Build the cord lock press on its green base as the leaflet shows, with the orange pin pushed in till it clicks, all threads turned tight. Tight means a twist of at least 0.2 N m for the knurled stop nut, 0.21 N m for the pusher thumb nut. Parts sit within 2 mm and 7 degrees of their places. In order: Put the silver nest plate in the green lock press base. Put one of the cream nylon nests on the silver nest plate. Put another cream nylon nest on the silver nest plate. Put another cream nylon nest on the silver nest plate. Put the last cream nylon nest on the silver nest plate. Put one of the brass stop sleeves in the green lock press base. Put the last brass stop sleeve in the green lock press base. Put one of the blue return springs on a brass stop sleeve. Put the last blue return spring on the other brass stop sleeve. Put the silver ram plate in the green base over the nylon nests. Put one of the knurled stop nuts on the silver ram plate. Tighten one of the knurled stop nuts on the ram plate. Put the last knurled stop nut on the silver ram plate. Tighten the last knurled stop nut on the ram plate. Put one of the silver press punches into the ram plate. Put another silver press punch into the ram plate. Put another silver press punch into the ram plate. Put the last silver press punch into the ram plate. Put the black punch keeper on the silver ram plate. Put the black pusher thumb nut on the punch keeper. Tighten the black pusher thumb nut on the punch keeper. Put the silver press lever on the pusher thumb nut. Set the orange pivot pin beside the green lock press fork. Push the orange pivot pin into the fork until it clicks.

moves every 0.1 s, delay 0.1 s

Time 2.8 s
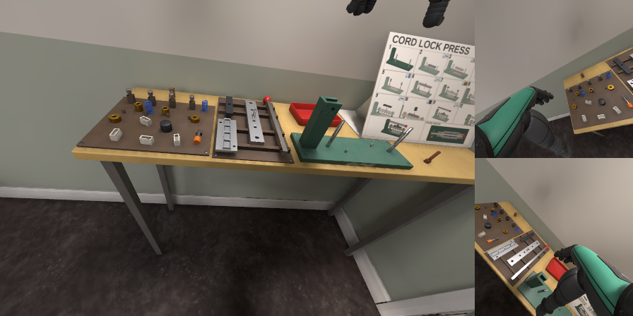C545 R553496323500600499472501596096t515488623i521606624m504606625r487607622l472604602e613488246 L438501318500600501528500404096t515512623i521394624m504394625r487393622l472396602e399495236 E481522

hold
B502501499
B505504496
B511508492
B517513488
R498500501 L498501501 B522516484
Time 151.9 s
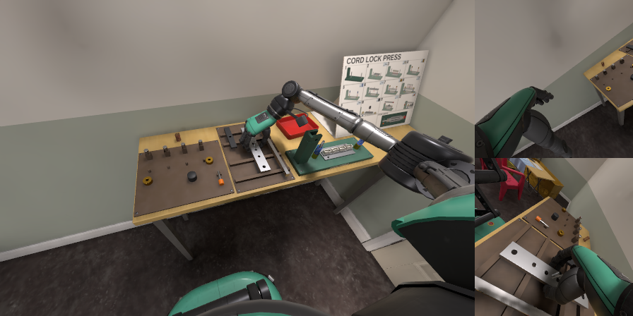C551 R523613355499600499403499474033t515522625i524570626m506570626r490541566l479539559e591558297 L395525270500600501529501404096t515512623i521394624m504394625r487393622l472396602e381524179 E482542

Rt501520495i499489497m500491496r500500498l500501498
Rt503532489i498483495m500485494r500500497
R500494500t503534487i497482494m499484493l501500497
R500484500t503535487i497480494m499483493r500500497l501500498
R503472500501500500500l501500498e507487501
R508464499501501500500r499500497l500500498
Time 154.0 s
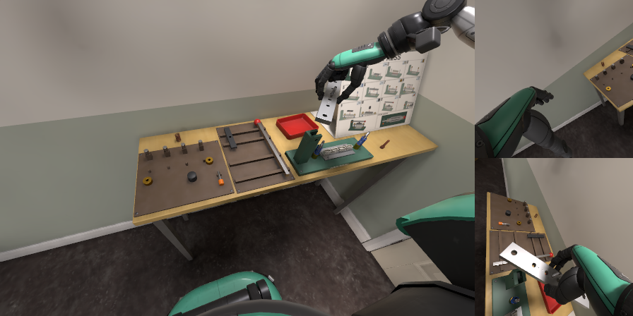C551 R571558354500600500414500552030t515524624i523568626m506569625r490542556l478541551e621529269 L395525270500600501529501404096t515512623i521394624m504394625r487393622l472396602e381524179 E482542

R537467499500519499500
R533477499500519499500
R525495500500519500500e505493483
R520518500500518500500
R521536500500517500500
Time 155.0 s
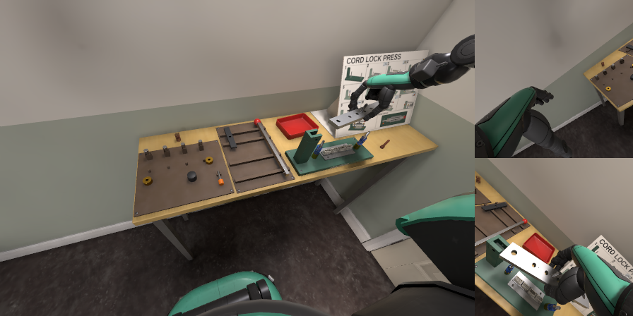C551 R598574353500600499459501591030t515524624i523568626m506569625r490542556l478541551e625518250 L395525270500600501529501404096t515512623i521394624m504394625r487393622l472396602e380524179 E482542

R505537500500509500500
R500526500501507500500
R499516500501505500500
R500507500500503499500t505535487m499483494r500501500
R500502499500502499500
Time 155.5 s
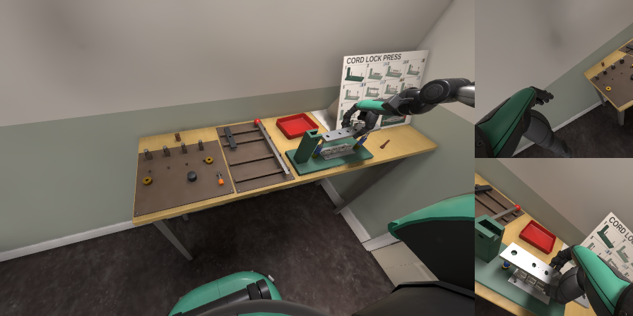C551 R601589354500600500472500596030t515524624i523568626m506569625r490542556l478541551e625518251 L395525270500600501529501404096t515512623i521394624m504394625r487393622l472396602e380524179 E482542

R500500499
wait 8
R499498500
hold
Rt503535486
hold
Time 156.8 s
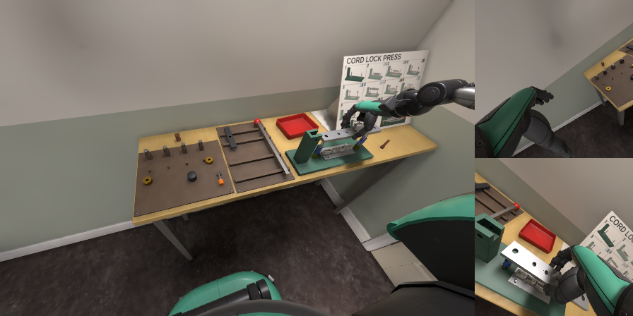C551 R601590353500600500473500596030t516524624i523568626m505568625r490543556l478541551e625517251 L395525270500600501529501404096t515512623i521394624m504394625r487393622l472396602e380524179 E482542

hold
R500501500500499501500
R500502500499497502500
R500503500
R500502500
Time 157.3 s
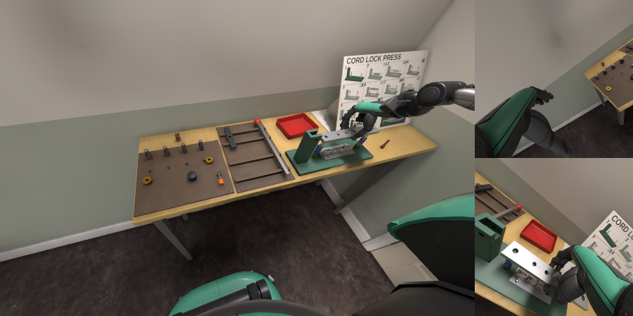C551 R601591353499600499471501596030t516524624i523569626m505568625r490543556l478541551e625518252 L395525270500600501529501404096t515512623i521394624m504394625r487393622l472396602e380524179 E482542

R499502499t502535487
hold
R500501499
R500501500
R500502500
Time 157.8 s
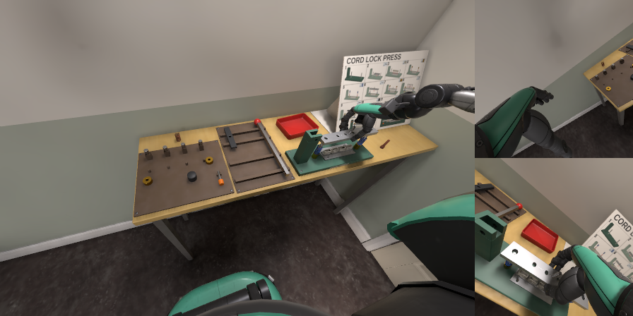C551 R600592353499600499471501596030t515524624i523568626m505569626r490543556l478541551e625518252 L395525270500600501529501404096t515512623i521394624m504394625r487393622l472396602e381524179 E482542

R500502500
R500503500
R500504500
R500504499
R500503499
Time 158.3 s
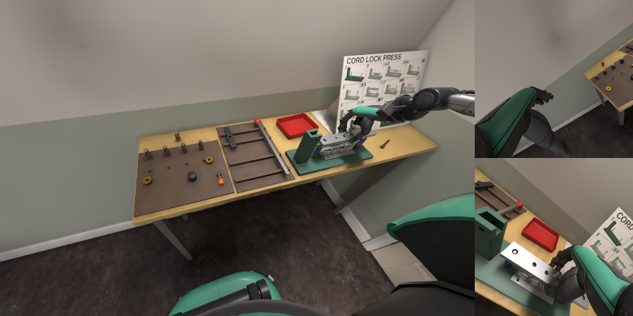C551 R600594353499600499471501596030t515524624i523569626m505569626r490543556l478541551e625519253 L395525270500600501529501404096t515512623i521394624m504394625r487393622l472396602e380524179 E482542

R500502500
R500502500
R500501500
R500501500
R500501500
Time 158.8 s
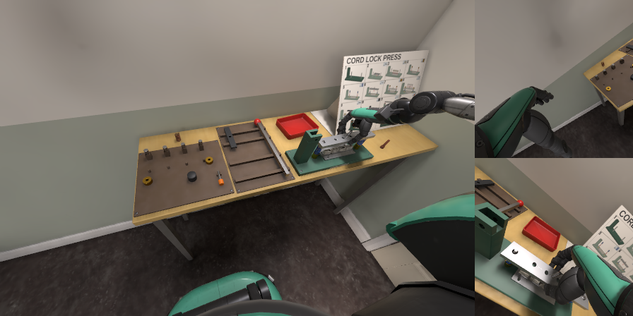C551 R600596353499600499471501596030t515524624i523569626m505569626r490543556l478541551e625519253 L395525270500600501529501404096t515512623i521394624m504394625r487393622l472396602e380524179 E482542

R500502500
R500502500
R500502500
R500502500
R499502499
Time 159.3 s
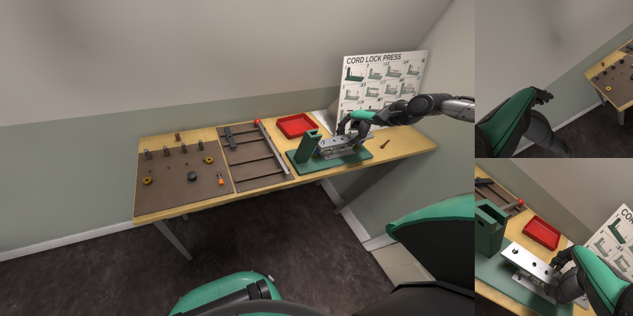C551 R600598353499600499471501596030t515524624i523569626m505568626r490543556l478541551e625520254 L395525270500600501529501404096t515512623i521394624m504394625r487393622l472396602e380524179 E482542

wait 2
R500499500
hold
R500500500t501527491i499485495m500488495
Rt500509498i500495499m500496499
Rt500499500i500501500m500501500
Rt500499500m500501500
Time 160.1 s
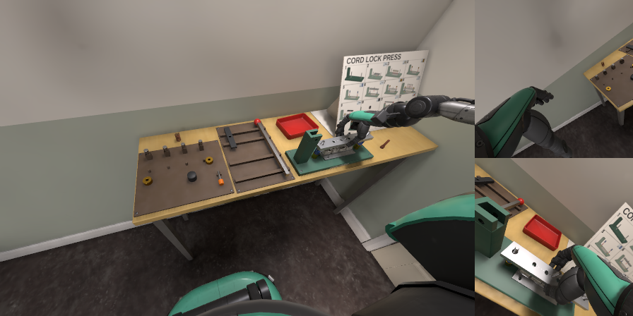C551 R600599353499600499471501596031t515523624i524569626m505569626r490543556l478541551e625520254 L395525270500600501529501404096t515512623i521394624m504394625r487393622l472396602e380524179 E482542

Rt500499500i500502500m500502500
Rt500499500i500502500m500502500
Rt500495500i500505500m500505500r500499501l500499501
Rt500491500i500509500m500509500r500498504l500499504
Rt500494500i500507500m501507500l500499503
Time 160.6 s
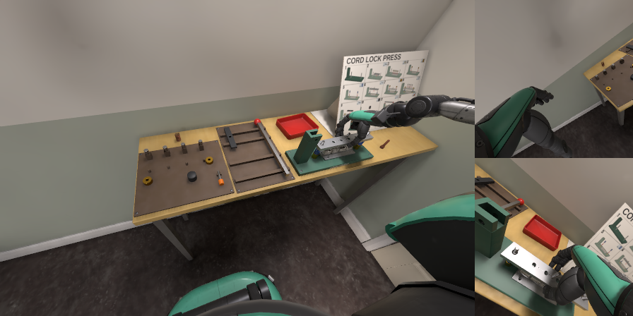C551 R600598353499600499471500596038t515519625i524573626m505573626r490542556l478541552e625520254 L395525270500600501529501404096t515512623i521394624m504394625r487393622l472396602e381524179 E482542

Rr500499507l501499506
Rl501499504
Rt500501500r500500504l501499504
R500498500r500500502
R500492500
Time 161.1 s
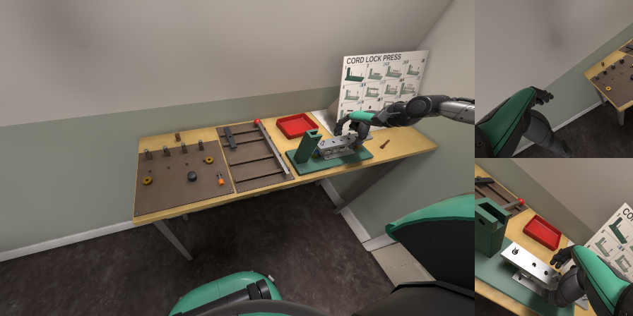C551 R600599353499600499471501596051t515514625i524580626m506580626r490540565l479539559e625520254 L395525270500600501529501404096t515512623i521394624m504394625r487393622l472396602e381524179 E482542

R500486500
R500488499
hold
hold
hold
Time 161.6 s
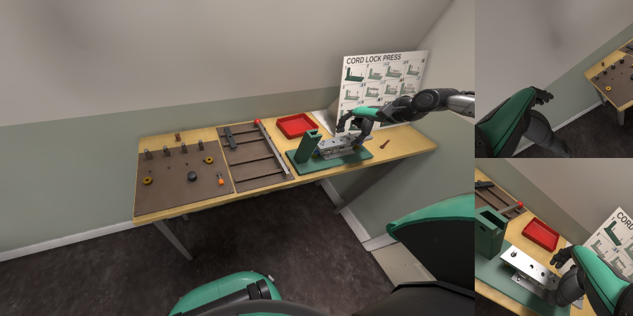C551 R600594353499600499471500596050t515514625i524580626m506580626r490540566l479539560e625519253 L395525270500600501529501404096t515512623i521394624m504394625r487393622l472396602e381524179 E482542

hold
R500489500t500503500i500497500m500496500
R498478500t500505500i500494500m500494500
R486471498t500505500i500494500m500494500
R472472496t500504500
R460477495t500506499i500496499m500496499l500500499
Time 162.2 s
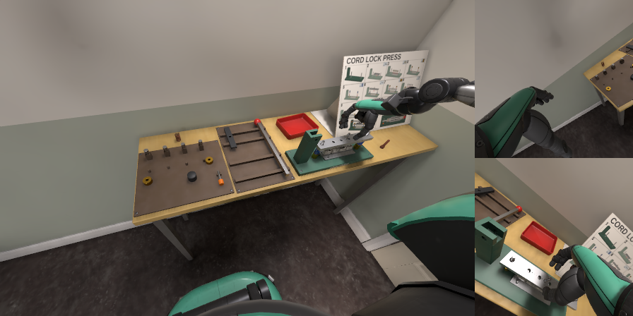C551 R598587353499600499471500596041t515518625i524574626m506574626r490540566l479539560e625517251 L395525270500600501529501404096t515512623i521394624m504394625r487393622l472396602e380524179 E482542

R452483494t500501500i500499500m500499500l500501500
R447487494t499500500
R446489494500501500500t500499500i500501500m500501500
R446493494
R447498493l500499500
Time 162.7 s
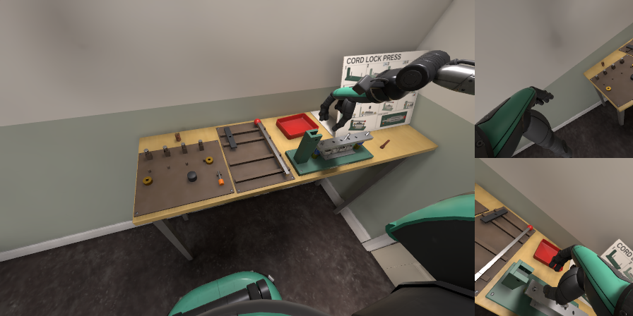C551 R574578351499600499471500596036t515521624i524572626m506572626r490540566l479540560e624518255 L395525270500600501529501404096t515512623i521394624m504394625r487393622l472396602e381524179 E482542

R447504493
R447509494
R447513494
R448516494500501500500e481534535
R449517494
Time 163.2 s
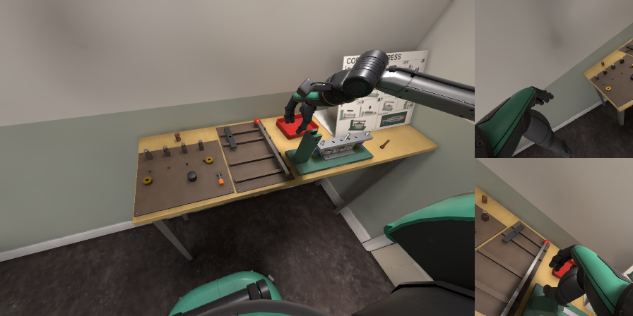C551 R546581348499600499472500596036t515521624i524573625m506572625r490540566l479539560e620532270 L395525270500600501529501404096t515512623i521394624m504394625r487393622l472396602e380524179 E482542

R448517494
R449519493
R449519494501500500500
R449518494
R449518493e459525525
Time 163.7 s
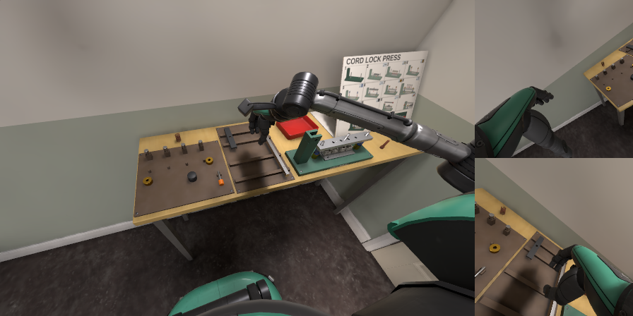C551 R519590345499600499473500596036t515521624i524573625m506572625r490540566l479539560e605551288 L395525270500600501529501404096t515512623i521394624m504394625r487393622l472396602e381524179 E482542

R449518493e458522522
R450518494501501500500e456521519
R451518494e455519515
R454519494e458516511
R466520495
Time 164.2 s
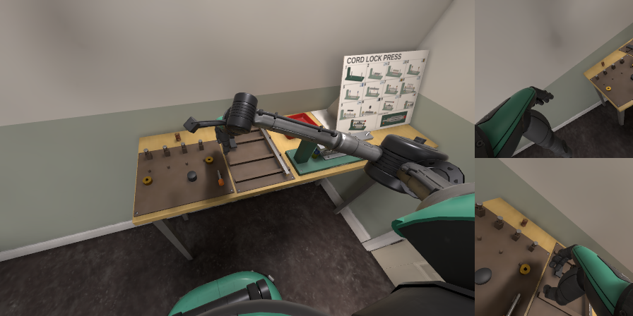C551 R493600342499600500474500597036t515521624i524573625m506572625r490540566l479539560e583562299 L395525270500600501529501404096t515512623i521394624m504394625r487393622l472396602e381524179 E482542

R481520497
R493516499
R498510500
R500505500500500500500
hold
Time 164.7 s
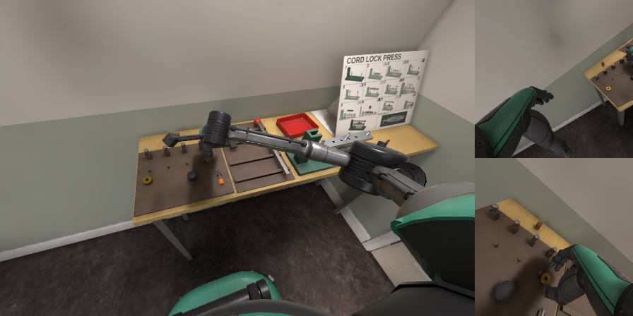C551 R483608341499600500474499597036t515521624i524573625m506572625r490540566l479539560e574567300 L395525270500600501529501404096t515512623i521394624m504394625r487393622l472396602e380524179 E482542

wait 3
R500500500
hold
hold
R500500500
hold
hold
R500504500
R500508500
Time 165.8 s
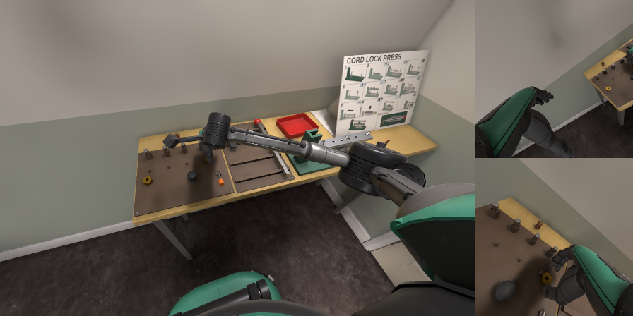C551 R483609341499600500474500597036t515521624i524573625m506572625r490540566l479539560e574567300 L395525270500600501529501404096t515512623i521394624m504394625r487393622l472396602e381524179 E482542

R500511499
R500510499
R500507499
R500504500
hold
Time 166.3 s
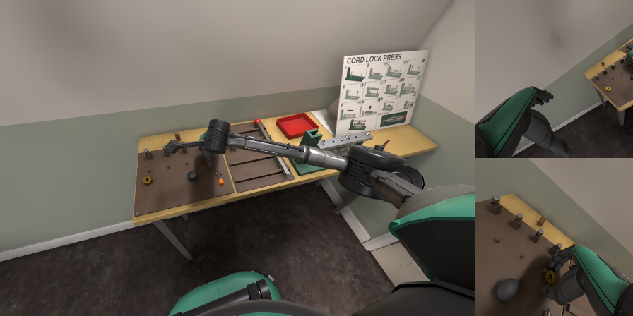C551 R483614341499600500474500597036t515521624i524573625m506572625r490540566l479539560e574569299 L395525270500600501529501404096t515512623i521394624m504394625r487393622l472396602e381524179 E482542

R500501500
hold
hold
Rt500502500i500497500m500497500
Rt500504500i500495500m500495500
Rt500504500i500495500m500495500
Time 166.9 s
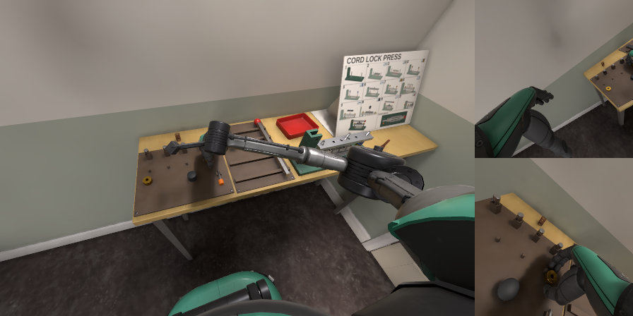C551 R483614341499600500474500597033t515522624i524571625m506571625r490540566l479539560e574569299 L395525270500600501529501404096t515512623i521394624m504394625r487393622l472396602e381524179 E482542

Rt500504500i500495500m500495500
Rt500504500i500495500m500495500
Ri500495500m500495500
Rt500504500i500494500m500495500
Rt500499500i500494500m500499500
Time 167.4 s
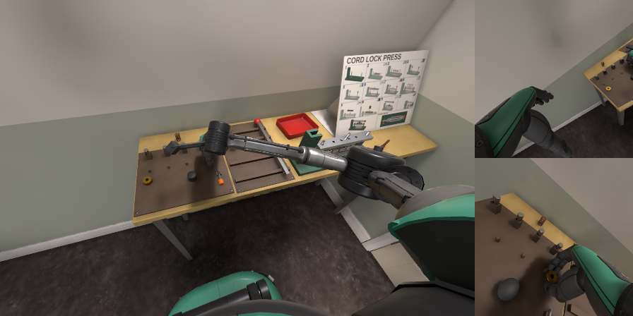C551 R483614341499600500474500597021t515527624i524563626m506563626r490540566l479539560e574569299 L395525270500600501529501404096t515512623i521394624m504394625r487393622l472396602e381524179 E482542

Rt500506499i500497499m500497499
Rt501513496i499496497m500495497r500500497l501501498
R500498500t501519494i498494497m500492496
R501489500t501517495r500500497l501500497
R504479501500499500500i499491498m499491497r500500497l500500497
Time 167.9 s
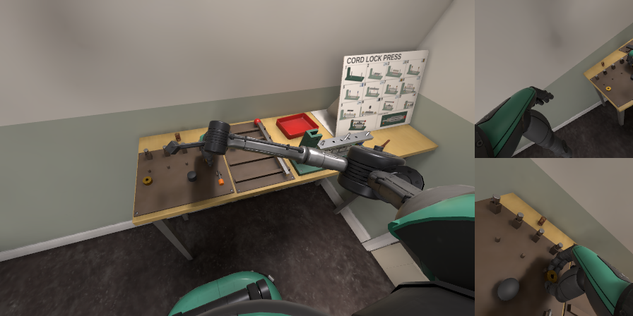C551 R483614341499600500474500597018t516530624i524562625m506562625r490540563l479540558e574569299 L395525270500600501529501404096t515512623i521394624m504394625r487393622l472396602e381524179 E482542

R517474503500497500500
R532473504500496500500r500500497l500500498
R545474506500496500500r500500497l500501498e543477492
R551476507500495500500
R553477508500495500500r500501498l500501498
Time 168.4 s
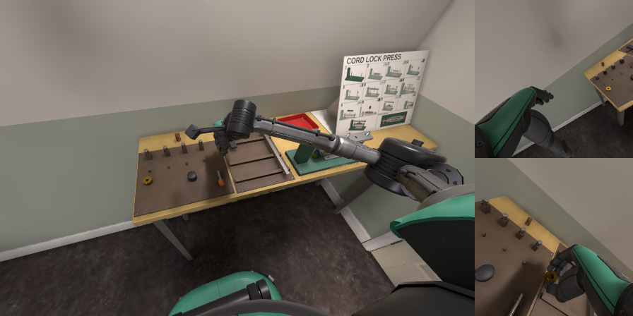C551 R497601343499600501469499595017t516529624i524561626m505561625r491540559l479540554e585563297 L395525270500600501529501404096t515512623i521394624m504394625r487393622l472396602e381524179 E482542

R553478507499494500500
R552477508499494499500
R552477508500495499500r499501499l500501499
R552477508500495500500
R553477508499495500500
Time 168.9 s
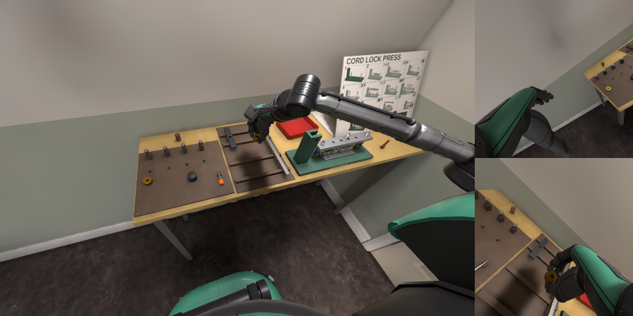C551 R524590347500600501459499591017t516529624i524561626m505561625r490542557l478541552e608548285 L395525270500600501529501404096t515512623i521394624m504394625r487393622l472396602e381524179 E482542

R553477508499494500500i498492497r500501499l500500499
R553477508500494500500
R553477508500495500500
R553477508500495500500
R553478508500495500500
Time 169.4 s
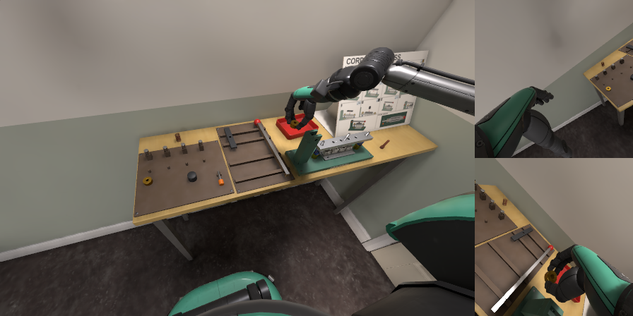C551 R552578350500600500450500587017t516529624i524561625m505561625r490542556l478542551e621530268 L395525270500600501529501404096t515512623i521394624m504394625r487393622l472396602e381524179 E482542

R553478508500494500500e506485479
R552478507499494500500
R553479507499494500500
R553479508500495500500
R553479508500495500500
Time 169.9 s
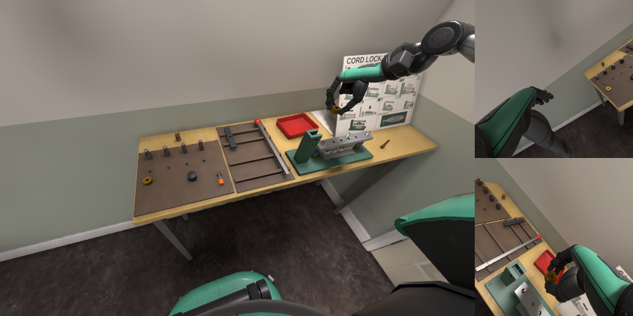C551 R580567354500600500442500581017t516529624i524561625m505561625r490542556l478542551e624521257 L395525270500600501529501404096t515512623i521394624m504394625r487393622l472396602e381524179 E482542

R553478507500494500500
R552481507500494499500
R552492508500494499500
R551506508500494499500
R542525507500496500500
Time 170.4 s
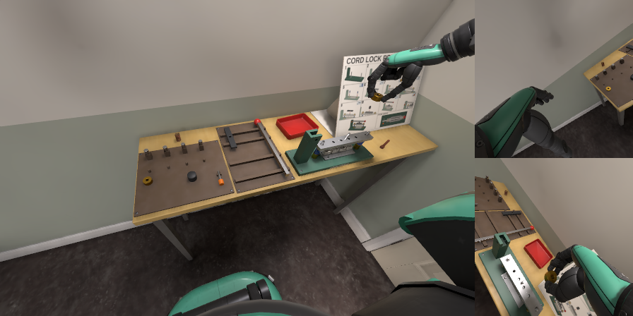C551 R608559358500600500434499575017t516529624i524561625m505561625r490542556l478542551e624522258 L395525270500600501529501404096t515512623i521394624m504394625r487393622l472396602e381524179 E482542

R532541505500497500500
R524550504500498499500
R520549503
R514542502500499499500
R508532501
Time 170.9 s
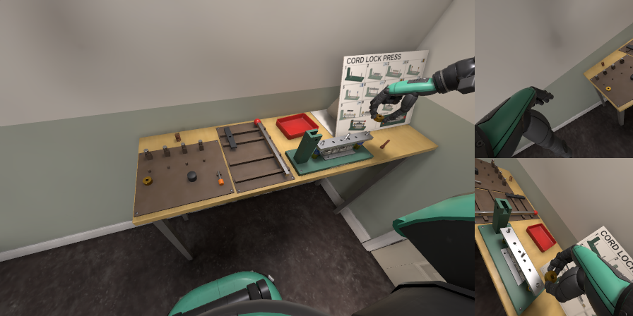C551 R622581360500600500431500572017t516529624i524561625m505561625r490542556l478542551e623527263 L395525270500600501529501404096t515512623i521394624m504394625r487393622l472396602e381524179 E482542

R503521500
R501511500
R500505500
hold
hold
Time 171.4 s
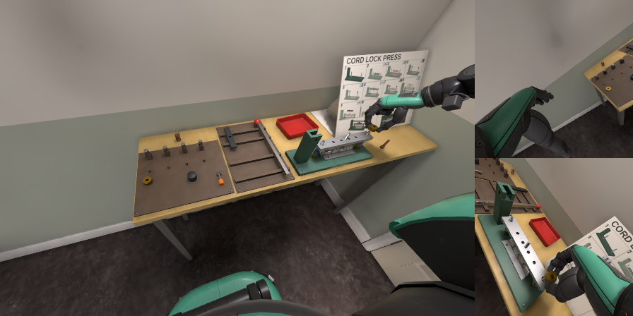C551 R624589360500600500430500572017t516529624i524561625m505561625r490542556l478542551e622529265 L395525270500600501529501404096t515512623i521394624m504394625r487393622l472396602e381524179 E482542

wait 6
R499500499t500516495m501492496r500501500
R498503499
R498505499
R499504500
R500503500
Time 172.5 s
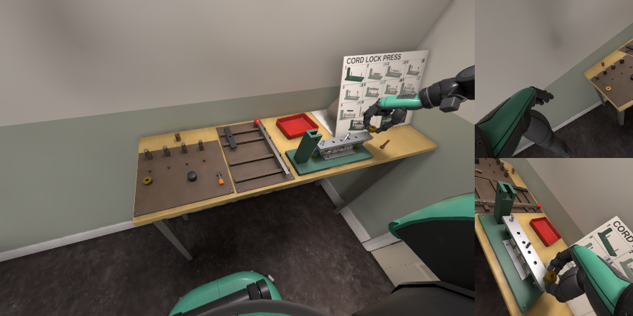C551 R623590360500600500430500572017t515529624i524561625m507562625r490543556l478542551e622529265 L395525270500600501529501404096t515512623i521394624m504394625r487393622l472396602e381524179 E482542

R500502500
R500502500
R500502500
R500502500
R500502500
